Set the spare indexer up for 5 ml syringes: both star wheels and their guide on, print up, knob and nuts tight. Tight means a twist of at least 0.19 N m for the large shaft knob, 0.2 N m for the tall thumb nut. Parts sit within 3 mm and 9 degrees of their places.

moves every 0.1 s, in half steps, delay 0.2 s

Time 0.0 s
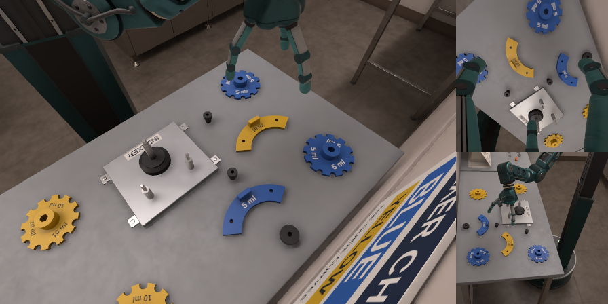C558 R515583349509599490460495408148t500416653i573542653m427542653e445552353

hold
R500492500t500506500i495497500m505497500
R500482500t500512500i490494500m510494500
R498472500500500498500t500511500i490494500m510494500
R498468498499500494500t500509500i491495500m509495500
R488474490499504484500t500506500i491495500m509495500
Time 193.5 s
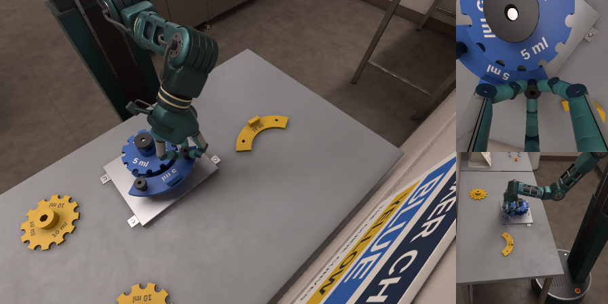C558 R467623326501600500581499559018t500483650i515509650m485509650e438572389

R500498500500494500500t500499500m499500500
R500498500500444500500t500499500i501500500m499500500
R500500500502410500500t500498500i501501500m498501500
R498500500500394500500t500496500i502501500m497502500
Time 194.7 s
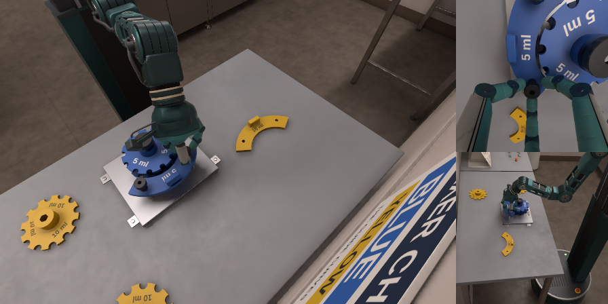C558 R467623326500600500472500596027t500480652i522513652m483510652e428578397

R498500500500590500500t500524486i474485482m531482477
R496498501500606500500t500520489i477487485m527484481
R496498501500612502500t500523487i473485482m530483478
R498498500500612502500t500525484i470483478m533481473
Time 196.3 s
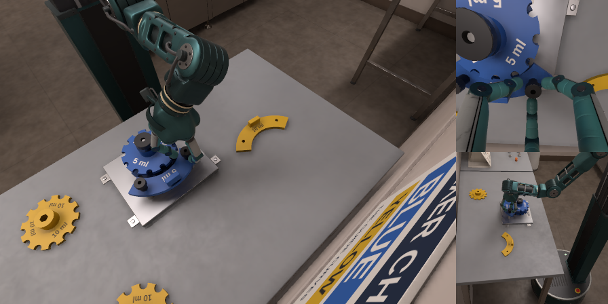C558 R467623326500600500597500526035t500474652i523513651m478513652e443567382

R500500502500428500500
R500500502500406498500
R498500502500394498500
R498500500498390500500t500501500m501500500
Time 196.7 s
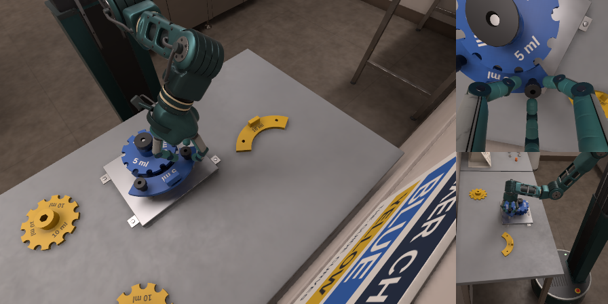C558 R467623326500600501581500559038t500472653i524514652m477513653e441570386

R498500500498390500500t500507500i495497500m504497500
R500500500500390498500t500508500i491495500
R500500498500400498500i496497500m505497500
R498500498498418498500t500505500i495497500m505497500
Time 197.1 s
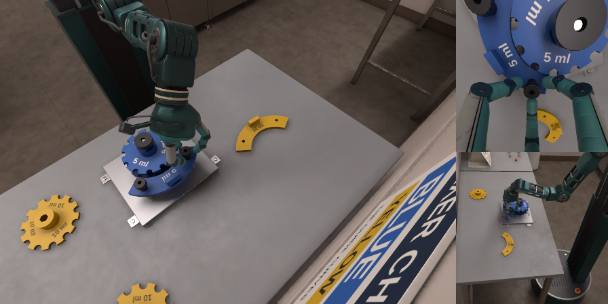C558 R467623326500600501515499599032t500476653i522513653m479512653e432576395

R498500500498462498500m505497500
R500500500500518500500t500510495i487492493m512493493
R500502502502566500500t500518490i478487486m522487486
R500500502502594500500t500513493i484491490m516491490
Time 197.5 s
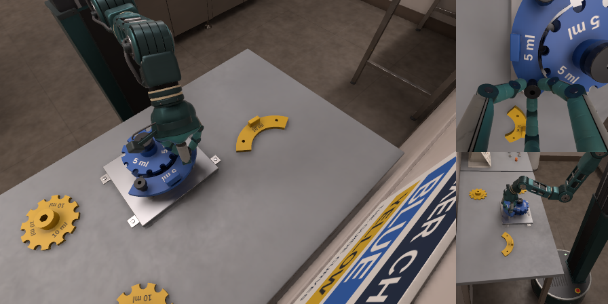C558 R467623326500600500472500596022t500481653i516509653m482510653e427578398

R500498502500608500500t500510495i487493493m514492492
R502498500500612502500t500512494i485492492m516491491
R502498500500612502500t500514493i483490490m519489489
R502498500500612502500t500515493i482490489m520489488
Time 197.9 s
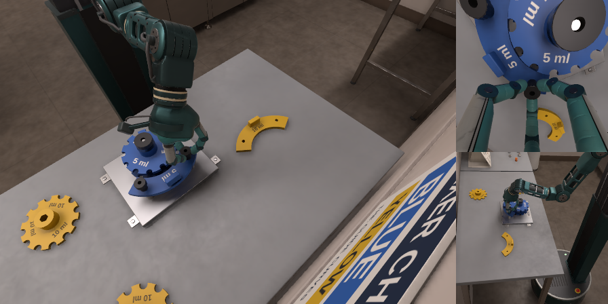C558 R467623326501600500537499593019t500483652i515509652m483510652e432576395

R502498498500602502500t500507497i491495495m510494495
R502498498500586502500t500499500i500500501m500500501
R502496498500542502500t500498500i501501500m499500500
R501498496500486502500t500498500i501501500m499501500
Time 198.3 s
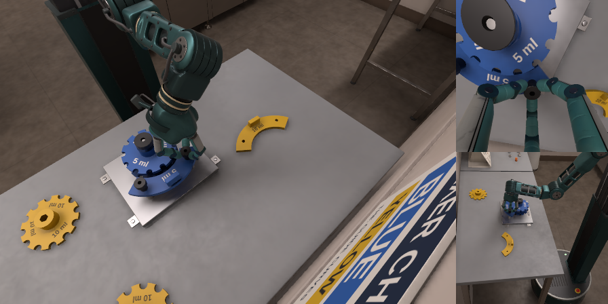C558 R467623327501600500587499550019t500483652i515509651m483510652e440570386

R502500498500436500500t500498500i501500499m499501499
R500500500500406500500t500497500i501501499m497502500
R498498502500394500500t500492500i505503499m495503500
R498500500500390498500t500496500i503502500m498501500
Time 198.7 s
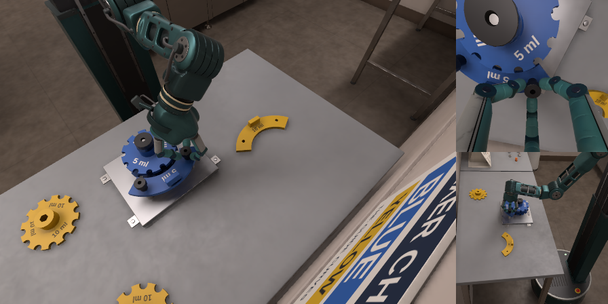C558 R467623326500600500581500559026t500480652i519511652m481511652e441570386

R498500500500390498500t500504501i497498501m505497500
R498500500500390500500t500511500i491495500m510495500
R500500500498400500500t500503499i495497498m505497498
R500500500498418498500t500513493i483490490m518490490
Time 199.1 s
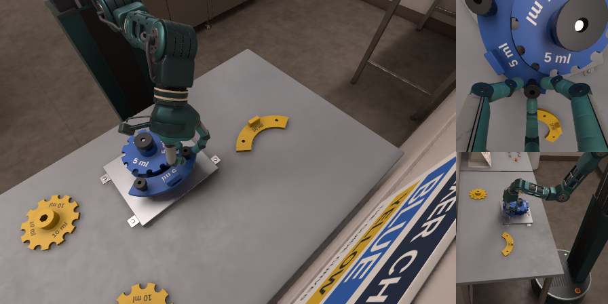C558 R467623326500600501515499599027t500478653i520511653m481511653e432576395

R498500500500462498500t500523486i470483478m530482477
R498500498500514498500t500529482i464479471m536479470
R498498498500560500500
R498498498500588500500m535480471
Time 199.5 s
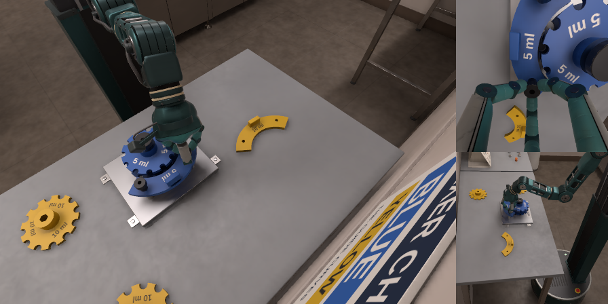C558 R467623326500600500470500595019t500482651i516509651m485509651e427578398

R496498499500600502500t500527483
R496498501500606502500
R496498503500606502500
R498498502500606500500
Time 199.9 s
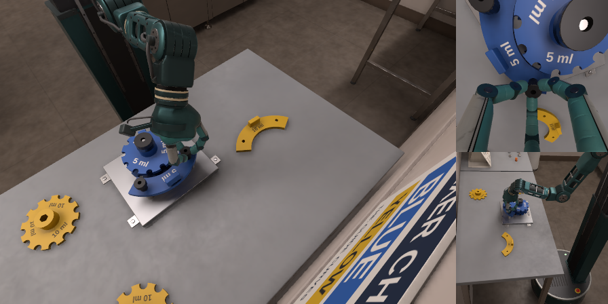C558 R468623326500600500532500595017t500484650i516509651m486508651e432576395

R500498502500596500500
R504498497500580500500
R503498495500554502500
R503498493500528500500t500525484i468482472m538478469
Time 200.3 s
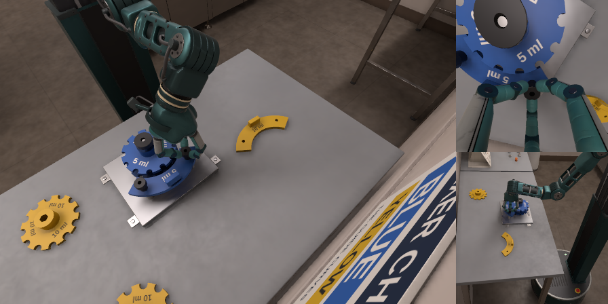C558 R467623327501600500584500554017t500485650i513508651m482510652e439571388

hold
hold
R497500494500504500500i469483475m534481472
Rt500514493i484491490m518490489
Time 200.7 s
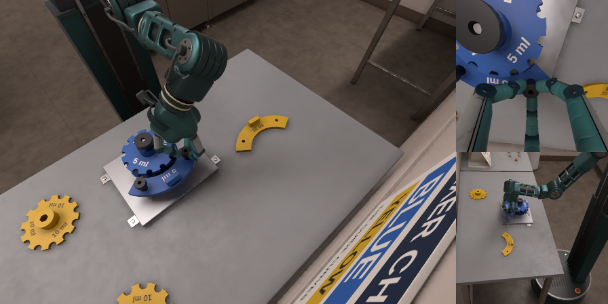C558 R468623327500600500592500539017t500482651i513508650m485509651e442569385

Rt500499500i499500500m501500500
Ri501500500m499500500
Rt500499500i501500500m499501500
R498500498t500498500i500500499m499500499
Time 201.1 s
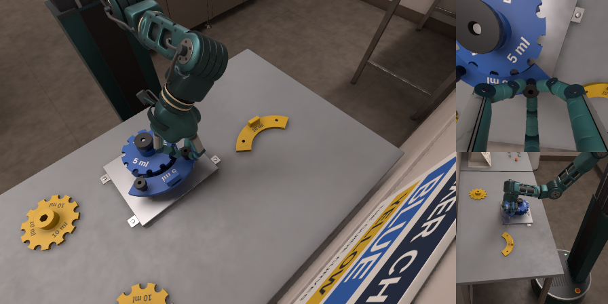C558 R468623327500600500592500538021t500480651i515509651m484509652e442569384

Rt500496500i500500499m498501499
Rt500494501i505503500m494504500
Ri507504500
Rt500497501i507504501
